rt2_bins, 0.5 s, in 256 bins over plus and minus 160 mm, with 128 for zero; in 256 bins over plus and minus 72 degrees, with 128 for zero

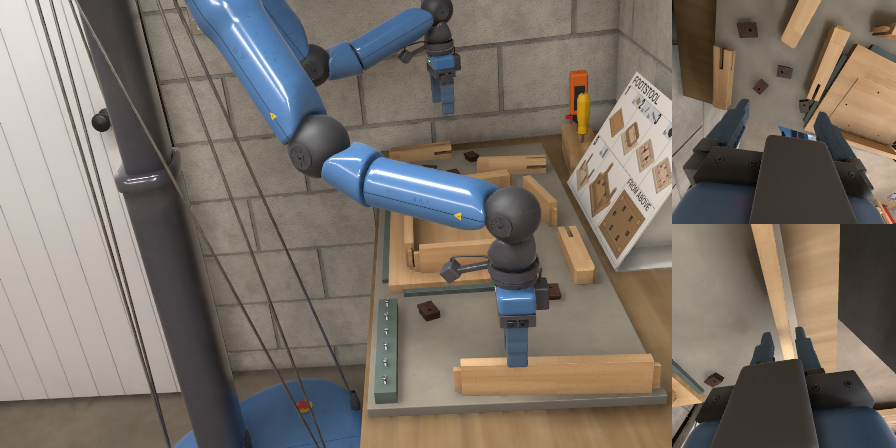R 457 -548 97, 0 0 -100, -22 -97 0, 33. L 552 274 220, 0 0 -100, 0 -100 0, 94. Base. Camera 196 -1365 753, 3 90 -44, 99 -10 -13

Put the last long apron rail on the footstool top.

0 128 129 106 128 128 128 167 128 128 128 128 128 128 0 128 128 128
